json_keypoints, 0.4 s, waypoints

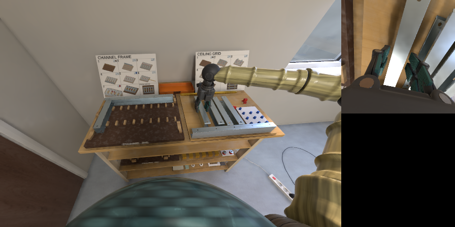R 658 -196 62, 0 0 -100, 9 -100 0, 51. Base. Head 0 46. Camera 131 -1 553, 70 0 -72, 0 -100 0
{"arm": {"points": [658.3, -196.2, 182.3, 654.5, -161.0, 62.4, 661.0, -231.3, 62.3]}, "base": [0.0, 0.0, 0.000], "head": [0.000, 0.800]}

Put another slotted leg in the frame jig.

{"arm": {"points": [658.5, -196.3, 182.5, 657.0, -186.2, 62.5, 658.9, -206.1, 62.5]}, "base": [0.0, 0.0, 0.001]}
